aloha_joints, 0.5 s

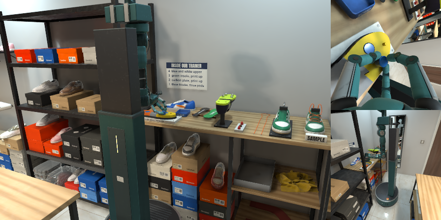R joints -37 -8 113 -40 -88 165, 343 -4 73, 3 -78 -63, -85 -35 39, 21, tips 0 -22 152, 10 6 148, -20 12 152. Torso joints 784. Base. Camera -1141 -853 559, 84 47 -27, 48 -87 -3
[-0.653, -0.147, 1.967, -0.695, -1.533, 2.880, 0.14, 0.000, -0.022, 0.152, 0.010, 0.006, 0.148, -0.020, 0.012, 0.152, 0.784, 0.000, 0.000, 0.000]

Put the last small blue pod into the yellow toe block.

[-0.652, -0.147, 1.957, -0.694, -1.524, 2.887, 0.04, 0.000, -0.016, 0.150, 0.010, 0.006, 0.147, -0.012, 0.007, 0.149, 0.784, 0.000, 0.000, 0.000]
